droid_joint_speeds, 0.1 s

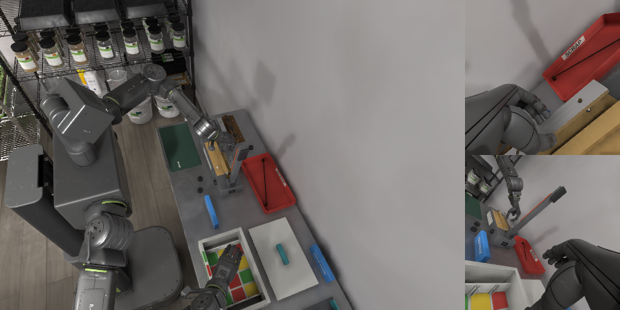R joints 119 119 -122 125 124 -47 -56, 365 -340 1041, 31 33 -89, 61 65 45, 81, tips 13 -11 103, 18 89 104, 3 89 105, -11 90 102, -24 88 86. L joints 88 45 -106 110 44 -63 80, 550 148 949, 2 0 -100, -100 1 -2, 20, tips 12 -23 104, 20 -55 105, 5 -55 105, -9 -36 47, -18 -35 43. Torso joints 761. Base. Camera 232 -575 1978, 26 54 -80, 93 -35 7

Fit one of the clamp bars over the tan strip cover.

[0.00, 0.00, 0.00, 0.00, 0.00, 0.00, 0.00, 0.00, 0.000, 0.000, 0.000, 0.000, 0.000, 0.000, 0.000, 0.000, 0.000, 0.000, 0.000, 0.000, 0.000, 0.000, 0.000, -0.05, 0.00, 0.01, -0.08, 0.07, 0.10, -0.04, 0.94, 0.000, 0.000, 0.000, 0.000, 0.000, 0.000, 0.000, 0.000, 0.000, 0.000, 0.000, 0.000, 0.000, 0.000, 0.000, 0.000, 0.000, 0.000, 0.00]
